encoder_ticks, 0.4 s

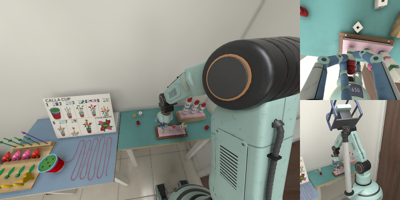R joints -9 18 121 -2 33 123, 388 63 914, 0 0 -100, -39 -92 0, 19, tips 0 -14 143, 20 5 145, -13 -13 138. Torso joints 272. Base. Camera 53 201 1523, 69 -9 -72, -13 -99 0
1948,2257,3422,2021,2422,3452,19,0,-14,143,20,5,145,-13,-13,138,272,0,0,2048

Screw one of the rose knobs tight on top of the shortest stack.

1953,2257,3427,2022,2416,3438,24,0,-17,144,22,5,146,-16,15,147,272,0,0,2048
